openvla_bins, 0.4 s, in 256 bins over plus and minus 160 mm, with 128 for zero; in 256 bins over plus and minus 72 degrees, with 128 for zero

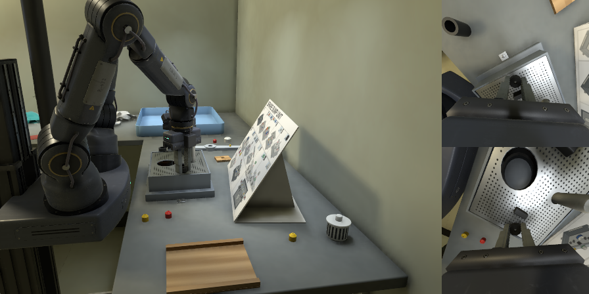R -116 64 996, -1 95 30, 69 -21 69, 23. L -148 8 1175, -1 95 30, 92 13 -38, 23. Base. Camera 451, 1 -95 -30

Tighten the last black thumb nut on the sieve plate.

128 128 128 127 210 154 1 128 128 129 127 210 154 1 128 128 128
